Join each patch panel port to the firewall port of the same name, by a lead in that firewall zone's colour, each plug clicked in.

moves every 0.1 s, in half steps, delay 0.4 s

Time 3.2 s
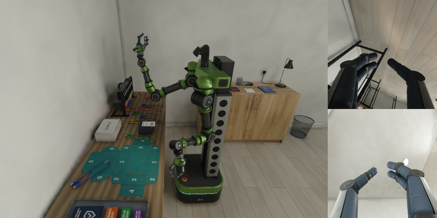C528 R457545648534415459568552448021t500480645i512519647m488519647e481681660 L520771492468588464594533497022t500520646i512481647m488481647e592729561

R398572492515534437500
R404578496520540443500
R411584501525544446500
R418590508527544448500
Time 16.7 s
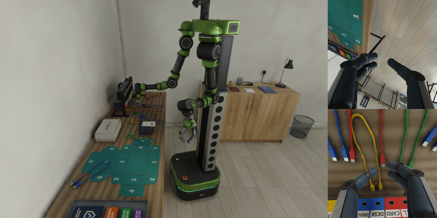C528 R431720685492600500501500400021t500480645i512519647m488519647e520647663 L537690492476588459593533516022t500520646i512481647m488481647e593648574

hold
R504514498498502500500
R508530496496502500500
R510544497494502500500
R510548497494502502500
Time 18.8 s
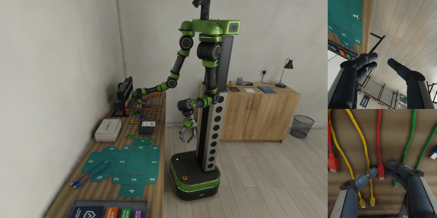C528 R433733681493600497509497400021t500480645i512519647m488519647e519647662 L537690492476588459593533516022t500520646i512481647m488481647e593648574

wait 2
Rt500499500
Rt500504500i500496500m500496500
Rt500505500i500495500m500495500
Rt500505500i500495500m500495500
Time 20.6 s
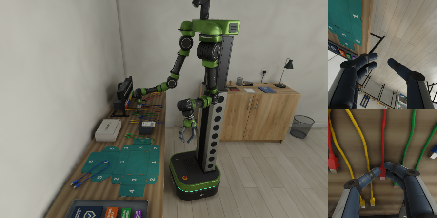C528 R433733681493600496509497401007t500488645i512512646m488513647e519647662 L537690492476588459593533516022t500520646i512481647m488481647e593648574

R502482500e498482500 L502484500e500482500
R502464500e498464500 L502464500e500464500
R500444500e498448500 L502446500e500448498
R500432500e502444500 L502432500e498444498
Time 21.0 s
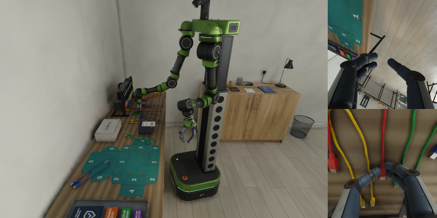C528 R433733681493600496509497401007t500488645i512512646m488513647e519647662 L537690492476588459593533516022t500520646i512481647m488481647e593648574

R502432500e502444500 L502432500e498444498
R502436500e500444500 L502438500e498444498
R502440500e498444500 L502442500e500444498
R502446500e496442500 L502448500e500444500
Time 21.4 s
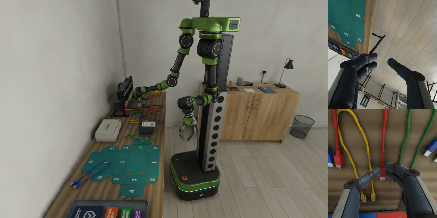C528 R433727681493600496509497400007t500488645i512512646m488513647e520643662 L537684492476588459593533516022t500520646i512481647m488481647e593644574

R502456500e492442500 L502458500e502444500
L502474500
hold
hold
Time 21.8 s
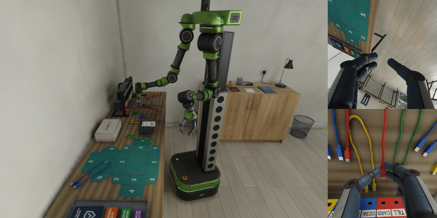C528 R433717681493600496509497400007t500488645i512512646m488513647e520634662 L537674492476588459593533516022t500520646i512481647m488481647e593635574

hold
R502496500
R504490500498502500500
R506482500498502502500
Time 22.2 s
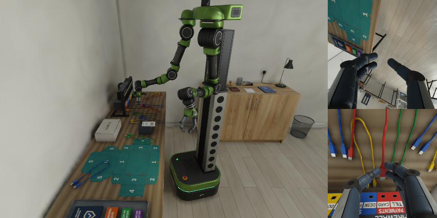C528 R433713681493600496509497400007t500488645i512512646m488513647e519627662 L537670492476588459593533516022t500520646i512481647m488481647e593627574

R510472503496504502500
R512462505496504504500
R516450507494506504500
R521440509492506506500
R523428509492506508500
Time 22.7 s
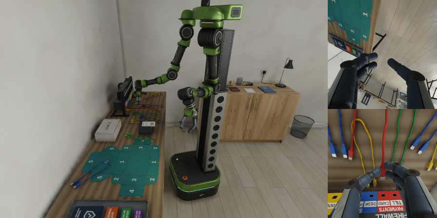C528 R433711681492600495509496400007t500488645i512512646m488513647e520627662 L537669492476588459593533516022t500520646i512481647m488481647e593627574

R527418512489508509500
R531404514489508509500
R533394514487508511500t500511496i500492497m500490497
R539382516487508513500t500512495i500491496m500489496
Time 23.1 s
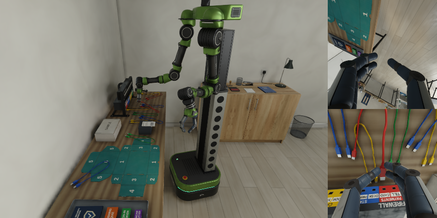C528 R435704682490599492506493400007t500488645i512512646m488513647e525629663 L537669492476588459593533516022t500520646i512481647m488481647e593627574

R541374516487508515500t500514494i500489496m500488495
R543366517487508515500m500487495
R543364517489506515500
R545364517491504516500
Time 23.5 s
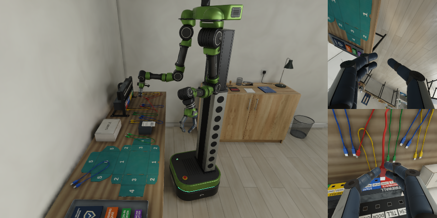C528 R440689684484598487502487401007t500488645i512512646m488513647e534630663 L537669492476588459593533516022t500520646i512481647m488481647e593627574

R545364519491502518500
R543364519493502518500
R541364522495500520500
R536370528499498520500
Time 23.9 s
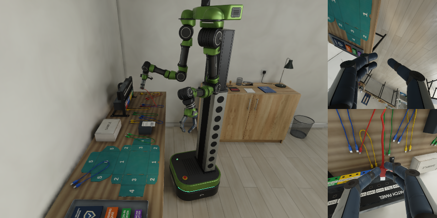C528 R446668686474595481499480402007t500488645i512512646m488513647e541631663 L537669492476588459593533516022t500520646i512481647m488481647e593628574

R534374534501496520500
R532382542503496518500
R531386550505494518500
R533394560507494518500
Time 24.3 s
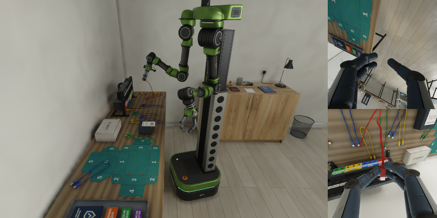C528 R452646689464591478501477403007t500488645i512512646m488513647e545632663 L537669492476588459593533516022t500520646i512481647m488481647e593628574

R534400568509492517500
R536406576511492517500
R537412582513492515500
R535420592517492515500
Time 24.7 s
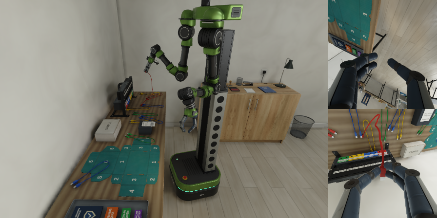C528 R457627696456587479506479402007t500488645i512512647m488513647e542631664 L537669492476588459593533516022t500520646i512481647m488481647e593628574

R534426600519490513500
R542430605521490511500
R552432603523490509500
R560434602526490508500
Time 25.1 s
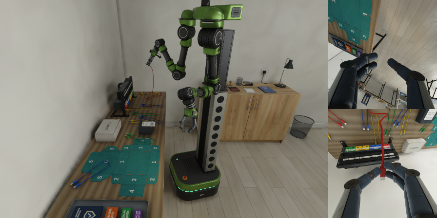C528 R462612708449584481512485402007t500488645i512512647m488513647e536631670 L537669492476588459593533516022t500520646i512481647m488481647e593628574

R564436598526490506500
R565438592526490504500
R563442582526490504500
R558446571526492504500
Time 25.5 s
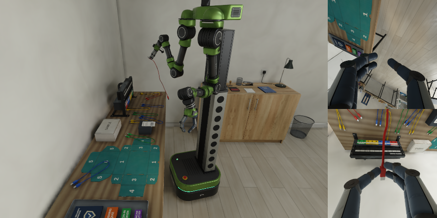C528 R468601725444582488518497402007t500488645i512512647m488513647e532628679 L537669492476588459593533516022t500520646i512481647m488481647e593628574

R554450563524492501500
R547456555522494501500
R541462548520494499500
R536468540518496499500
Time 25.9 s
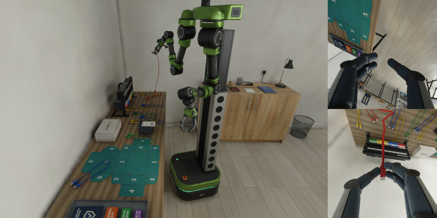C528 R477592740443582496523512403007t500488645i512512647m488513647e532625691 L537669492476588459593533516022t500520646i512481647m488481647e593628574

R528472532514496499500
R523478523512498499500
R517484517
R511490511506498500500
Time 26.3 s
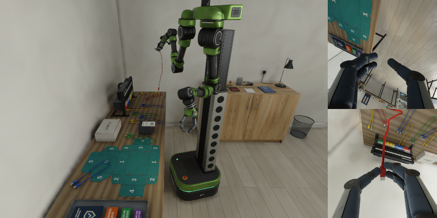C528 R485585749442582504527523406007t500488645i512512647m488513647e534623699 L537669492476588459593533516022t500520646i512481647m488481647e593628574

hold
hold
hold
hold
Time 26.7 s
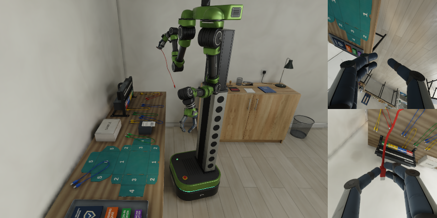C528 R488582754443582508528529408007t500488645i512512647m488513647e535621703 L537669492476588459593533516022t500520646i512481647m488481647e593628574

hold
R502498496
R502498494
hold
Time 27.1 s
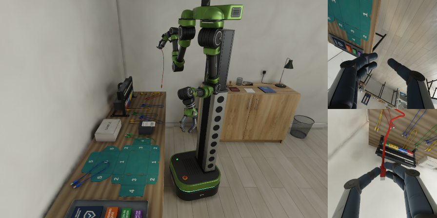C528 R488581754442581508529530409007t500488645i512512647m488513647e535621703 L537669492476588459593533516022t500520646i512481647m488481647e593628574

hold
hold
hold
hold
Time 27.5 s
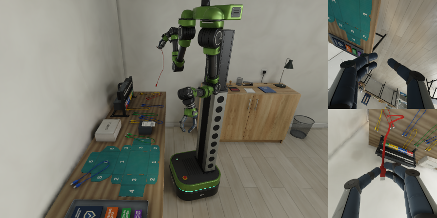C528 R488581754442581508529530409007t500488645i512512647m488513647e535621703 L537669492476588459593533516022t500520646i512481647m488481647e593628574

B501505500
B504515500
B507529500
B510541500
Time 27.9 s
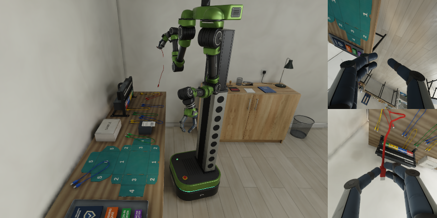C528 R488581754442581508529530409007t500488645i512512647m488513647e535621703 L537669492476588459593533516022t500520646i512481647m488481647e593628574

R501492480 B512551501
B514558501
B515562501
B516563500
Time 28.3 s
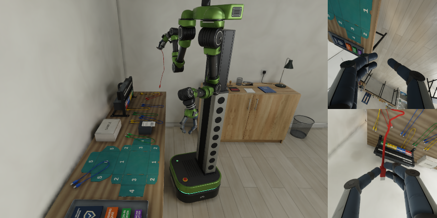C528 R488582748442581508529529409007t500488645i512512647m488513647e535621697 L537669486476587458593533516022t500520646i512481647m488481647e593628568

B515562500
B514558500
B512551501
B510542501
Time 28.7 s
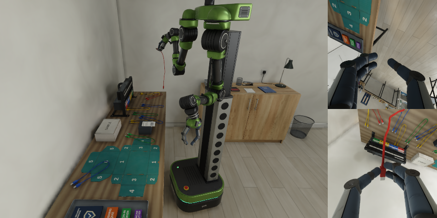C528 R488581719442581509529530409007t500488645i512512647m488513647e535621673 L537670458476588459593533516022t500520646i512481647m488481647e593628544

B508531501
B505518500
hold
hold
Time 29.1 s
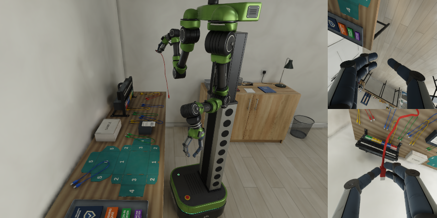C528 R488581695442581508529530409007t500488645i512512647m488513647e535621648 L537670434476588459593533516022t500520646i512481647m488481647e593628519

hold
hold
hold
hold
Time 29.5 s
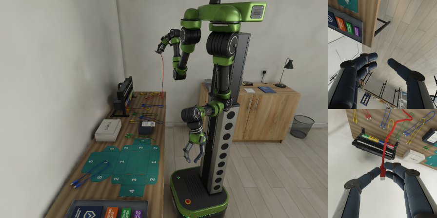C528 R487581688443581509529530409007t500488645i512512647m488513647e535621638 L537670427476588459593533516022t500520646i512481647m488481647e593627510

hold
hold
hold
hold
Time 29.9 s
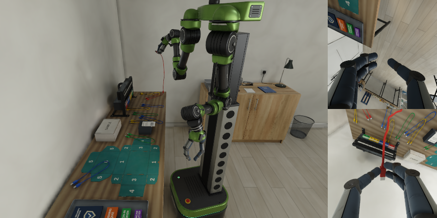C528 R488582690442581508529530409007t500488645i512512647m488513647e535621639 L537669429476588458593533516022t500520646i512481647m488481647e593628510

hold
hold
hold
hold
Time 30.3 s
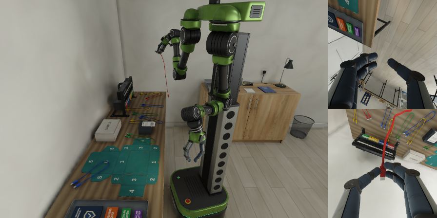C528 R487581689442581508529530409007t500488645i512512647m488513647e535621639 L537669428476588459593533516022t500520646i512481647m488481647e593628510

R502500496 L502502498
R502508498e500510500 L502510498e500510500
R502524500e500526500 L502526500e500526500
R502544498e500544498 L502544498e500542500
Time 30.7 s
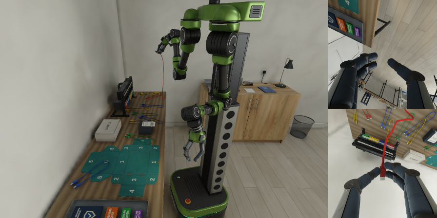C528 R487582690442581508529530409007t500488645i512512647m488513647e535621639 L537669428476588459593533516022t500520646i512481647m488481647e593628510

R502560498e502558492 L502562498e500552500
R502566498e503562488 L500568498e502556500
R502560498e502560494 L500564498e500556500
R502554498e500556498 L500558498e500556500
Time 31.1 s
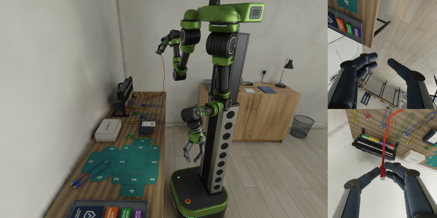C528 R488584690442581508529530409007t500488645i512512647m488513647e535622638 L537672428476588459593533516022t500520646i512481647m488481647e593629510

R502552498e500556500 L502554498e500556500
R502554498e500556500 L502554498e500556500
R502548498e498552508 L502550498e500556500
R502534498e495542514 L502536498e498550498
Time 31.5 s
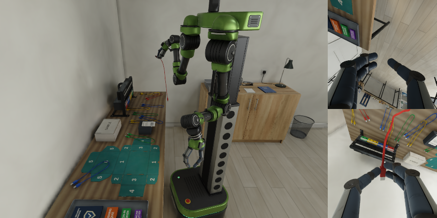C528 R487594690442581508529530409007t500488645i512512647m488513647e535632637 L537682428476588459593533516022t500520646i512481647m488481647e593637510

hold
hold
hold
hold
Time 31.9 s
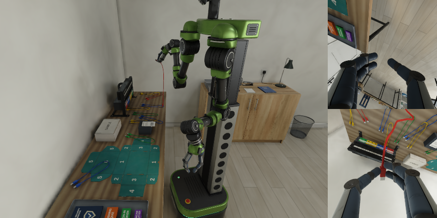C528 R488603690442581508529530409007t500488645i512512647m488513647e535641637 L537690428476588459593533516022t500520646i512481647m488481647e593646510

hold
hold
hold
hold
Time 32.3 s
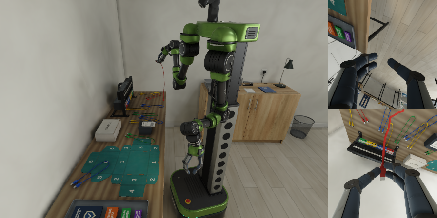C528 R487604690442581508529530409007t500488645i512512647m488513647e535643639 L537692428476588459593533516022t500520646i512481647m488481647e593650510

hold
hold
hold
hold
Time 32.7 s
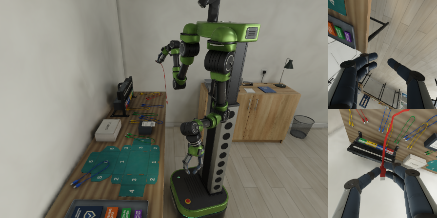C528 R487604690442581508529530409007t500488645i512512647m488513647e535643639 L537692428476588459593533516022t500520646i512481647m488481647e593650510

hold
hold
hold
R490512495496502500500
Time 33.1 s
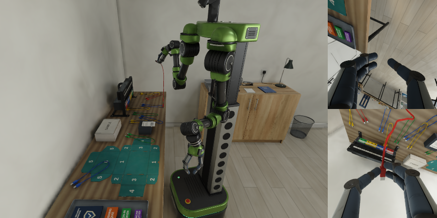C528 R487604690442581508529530409007t500488645i512512647m488513647e535643639 L537692428476588459593533516022t500520646i512481647m488481647e593650510

R474526492492504500500t500512495i500490496m500488496
R455546489486506499500t500511495i500491496m500489496
R439560486482508499500t500510496i500492497m500490497
R423576485478512497500
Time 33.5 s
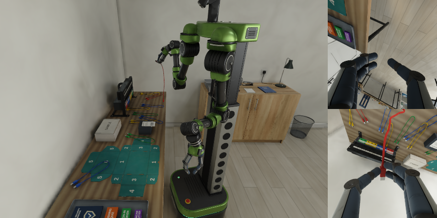C528 R487604690442581508529530409007t500488645i512512647m488513647e535643639 L537692428476588459593533516022t500520646i512481647m488481647e593650510

R413588483476512493500t500509496i500493497m500491496
R407594482477514491500m500491496
R407596482479512489500t500509497
R407596482483512485500m500492497
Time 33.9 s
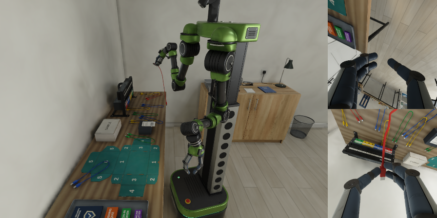C528 R480612688443582504526522406007t500488645i512512647m488513647e533645634 L537692428476588459593533516022t500520646i512481647m488481647e593650510

R407596484485512483500
R407596484489510481500i500494497
R407596484491508479500
R407596484495506478500
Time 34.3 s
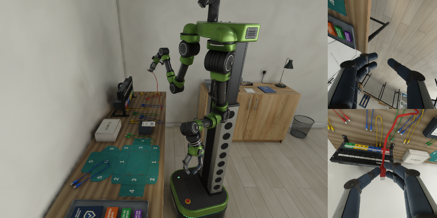C528 R465627686448585497520509402007t500488645i512512646m488513647e529647627 L537692428476588459593533516022t500520646i512481647m488481647e593650510

R407598484499506476500t500508497
R411602484501506476500
R417604485503504476500
R431612486503506478500
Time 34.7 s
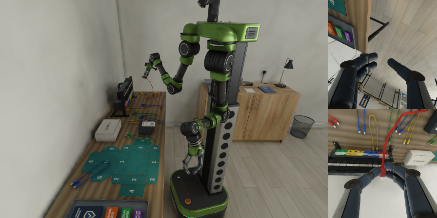C528 R450642683457590493515500401007t500488645i512512646m488513647e524647623 L537692428476588459593533516022t500520646i512481647m488481647e593650510

R445620489505506480500
R465626490505508482500
R481632491503508484500
R493634492503510486500
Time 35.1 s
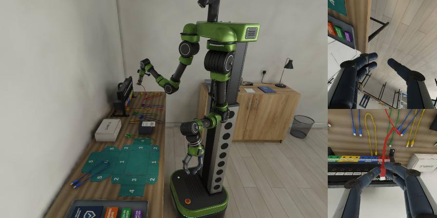C528 R436659681470595494513498401007t500488645i512512646m488513647e517646621 L537692428476588459593533516022t500520646i512481647m488481647e593650510

R496634494503508488500
R494632494503508490500 L502500500
R490628495503504490500
R484616495502504492500
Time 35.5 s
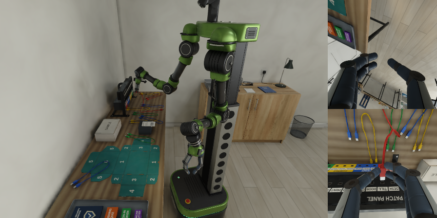C528 R430680680479598497508499400007t500488645i512512646m488513647e514645619 L537692428476588459593533516022t500520646i512481647m488481647e593650510

R482600497502502492500
R478580497500500494500
R480562497500500494500
R486538499
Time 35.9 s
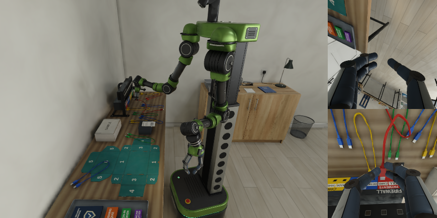C528 R429701679486599499504500400007t500488645i512512646m488513647e512644619 L537692428476588459593533516022t500520646i512481647m488481647e593650510

hold
hold
hold
hold
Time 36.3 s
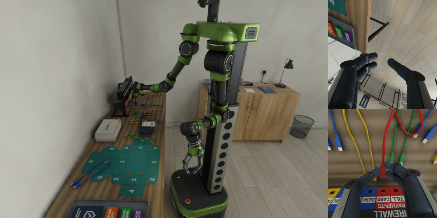C528 R425715679490599499504500400007t500488645i512512646m488513647e506641621 L537692428476588459593533516022t500520646i512481647m488481647e593650510

hold
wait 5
R502496500
hold
hold
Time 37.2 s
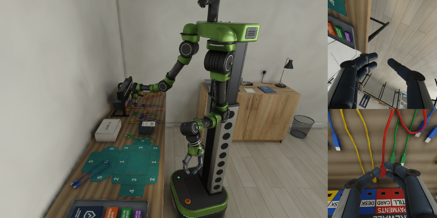C528 R425716679490599499504500400007t500488645i512512646m488513647e504640621 L537692428476588459593533516022t500520646i512481647m488481647e593650510

R502496500 L502502498
Re502510498 L502508498e500508500
Re504522498 L502518498e500518500
Re506534496 L502528498e500530500
R502496498e508544497 L502536498e500538500
Re508550497 L502542498e500546500
Re506554496 L502548498e500550500
Re506556496 L502550498e500552500
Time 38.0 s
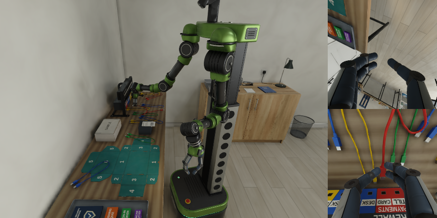C528 R424716680490599499504500400007t500488645i512512646m488513647e504641621 L537693428476588459593533516022t500520646i512481647m488481647e593651510

R502498498e504554498 L502550500e500550500
Re502548498 L502546500e500546500
Re502540500 L502538500e500540500
R502500500 L502530498e500530500
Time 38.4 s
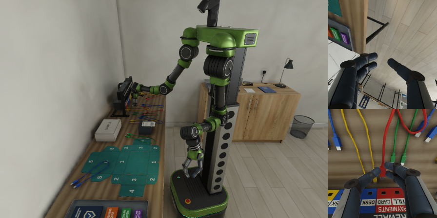C528 R424716680490599500504500400007t500488645i512512646m488513647e505648621 L537699428476588459593533516022t500520646i512481647m488481647e593657510

L502520498e500520500
L502510498
hold
hold
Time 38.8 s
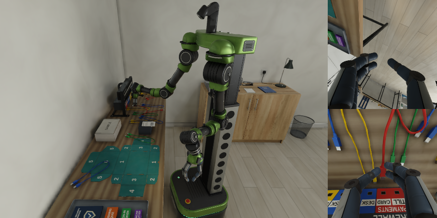C528 R424716679490599500504500400007t500488645i512512646m488513647e506656620 L537707428476588459593533516022t500520646i512481647m488481647e593665510

hold
R492498500498498500500
R480496501496496502500
R470496500494494502500
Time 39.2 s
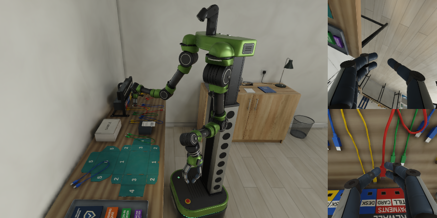C528 R424716680490599499504500400007t500488645i512512646m488513647e506659620 L537709428476588459593533516022t500520646i512481647m488481647e593667510

R468496502494494502500
R466496502494494502500
R468496502494494502500
R468496502492494501500
R470496502494494502500
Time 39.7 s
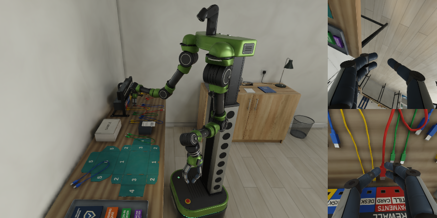C528 R422716680490599497505498400007t500488645i512512646m488513647e504657622 L537709428476588459593533516022t500520646i512481647m488481647e593667510

R478496501
R488496499498496500500
hold
hold
